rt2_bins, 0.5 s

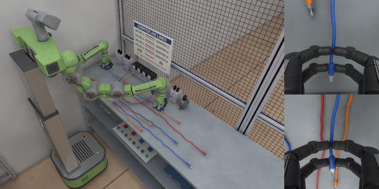R 546 -532 47, 2 0 -100, 99 13 1, 0, tips 19 -8 131, 18 7 131, -18 12 129, -18 -11 129. L 543 154 48, 4 0 -100, -99 13 -4, 0, tips 18 8 130, 18 -7 130, -18 -12 129, -18 11 128. Base. Camera -296 -1262 1217, 49 55 -68, 75 -66 1

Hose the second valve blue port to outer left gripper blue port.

0 90 132 163 128 129 194 255 128 128 128 128 128 128 128 128 128 128 128 128 93 124 147 137 112 61 255 128 128 128 128 128 128 128 128 128 128 128 128 128 128 128
